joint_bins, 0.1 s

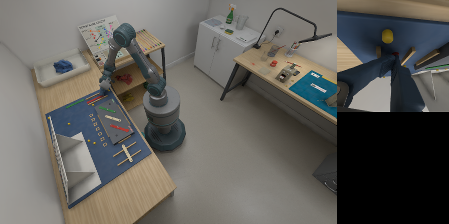R joints 57 20 127 71 42 -105, 421 -305 868, 65 17 -74, 7 96 28, 0. Torso joints 48. Base. Camera 399 710 1778, -31 -47 -83, -82 58 -2

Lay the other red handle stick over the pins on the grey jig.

134 125 132 126 131 124 0 128 128 128 128
